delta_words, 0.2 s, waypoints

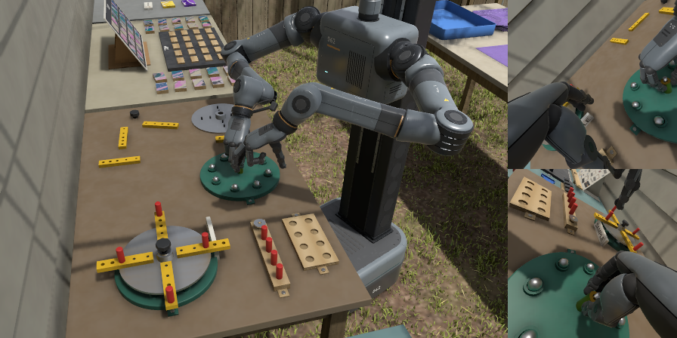R -41 816 1174, 0 100 -4, -33 -3 -94, 10, tips 17 32 123, 24 58 125, 6 60 124, -14 42 56. L 16 707 1002, 1 100 0, 100 -1 2, 96, tips 17 13 122, 29 -106 123, 6 -107 124, -13 -40 67. Base. Camera 871, 0 58 81, 100 0 0

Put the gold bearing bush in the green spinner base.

R down 1 close 10t500503499i500498499m500499499r500500500 L down 2 near 31 close 6t500492502i499508501m500509500r500500500 B500500500
